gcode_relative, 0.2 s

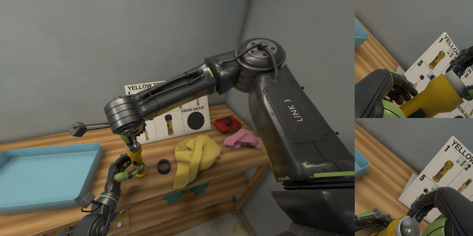R 462 -10 183, 1 0 -100, 100 -7 1, 36, tips 15 21 124, 24 72 126, 7 72 125, -10 42 56, -22 42 51. L 460 -7 92, 36 -93 0, -93 -36 0, 54, tips 15 -12 124, 21 -81 125, 4 -82 126, -12 -82 122, -27 -84 109. Base. Head -22 38. Camera 101 -32 553, 73 -30 -62, -37 -93 0

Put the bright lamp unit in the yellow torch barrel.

T1 G91 G1 X0.0 Y-0.6 Z-2.3 A0.0 B0.0 C0.0 S20.8
T1 M100 (thumb) 0.0 -1.3 0.7
T1 M100 (index) 0.6 1.4 0.3
T2 G91 G1 X0.0 Y0.0 Z0.0 A0.0 B0.0 C0.0 S54.0
